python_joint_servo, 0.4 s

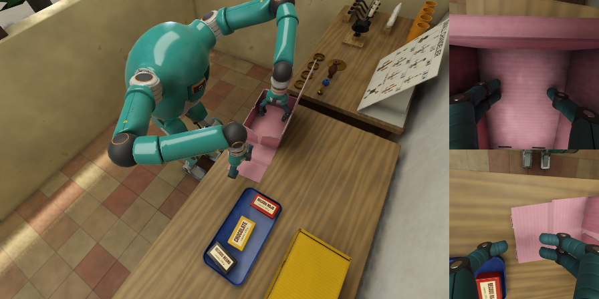R joints 120 85 -81 103 108 -82 -48, 521 -261 52, 0 14 -99, -4 99 14, 45, tips 0 -33 132, 12 29 130, -12 29 130. L joints 141 48 -105 96 -67 71 72, 516 48 19, -1 1 -100, 100 5 -1, 75, tips 0 46 146, 12 -46 147, -12 -46 146. Torso joints 323. Base. Camera 715 -604 785, -32 43 -84, 85 52 -6
right.servo_j([2.092, 1.484, -1.411, 1.804, 1.889, -1.436, -0.830])
right.gripper.move(0.045)
right.move_thumb(0.000, -0.033, 0.132)
right.move_index(0.012, 0.029, 0.130)
right.move_middle(-0.012, 0.029, 0.130)
left.servo_j([2.464, 0.842, -1.841, 1.673, -1.170, 1.234, 1.253])
left.gripper.move(0.075)
left.move_thumb(0.000, 0.046, 0.146)
left.move_index(0.012, -0.046, 0.147)
left.move_middle(-0.012, -0.046, 0.146)
torso.move(0.323)
base.move(0.000, 0.000, 0.000)

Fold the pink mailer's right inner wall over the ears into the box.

right.servo_j([2.054, 1.475, -1.420, 1.802, 1.857, -1.404, -0.845])
right.gripper.move(0.046)
right.move_thumb(0.000, -0.032, 0.130)
right.move_index(0.012, 0.031, 0.130)
right.move_middle(-0.012, 0.031, 0.130)
left.servo_j([2.449, 0.835, -1.848, 1.672, -1.183, 1.219, 1.257])
left.move_middle(-0.012, -0.046, 0.147)
